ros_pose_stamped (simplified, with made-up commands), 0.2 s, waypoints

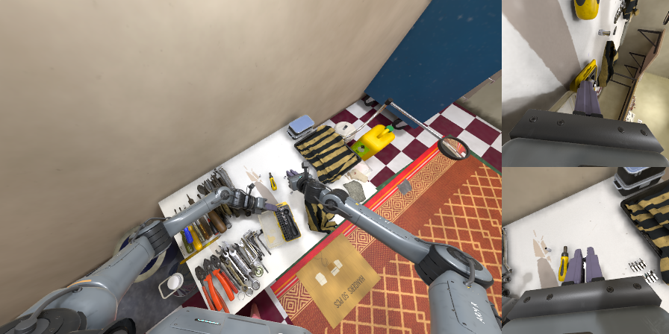R 556 -140 113, 63 32 -71, 46 -89 0, 10. L 390 -84 35, 2 -88 -48, 1 -48 88, 0. Base. Camera 220 8 880, 41 6 -91, 14 -99 0
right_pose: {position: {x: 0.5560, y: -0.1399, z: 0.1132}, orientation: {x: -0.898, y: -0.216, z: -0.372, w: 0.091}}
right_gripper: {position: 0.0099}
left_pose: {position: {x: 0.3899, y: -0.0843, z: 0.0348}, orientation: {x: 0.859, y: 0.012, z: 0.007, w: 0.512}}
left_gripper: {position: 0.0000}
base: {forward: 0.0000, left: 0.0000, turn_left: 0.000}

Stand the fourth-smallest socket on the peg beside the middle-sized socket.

right_pose: {position: {x: 0.5161, y: -0.1154, z: 0.1282}, orientation: {x: -0.898, y: -0.216, z: -0.371, w: 0.092}}
right_gripper: {position: 0.0003}
left_pose: {position: {x: 0.3864, y: -0.0823, z: 0.0271}, orientation: {x: 0.864, y: 0.012, z: 0.007, w: 0.503}}
left_gripper: {position: 0.0002}
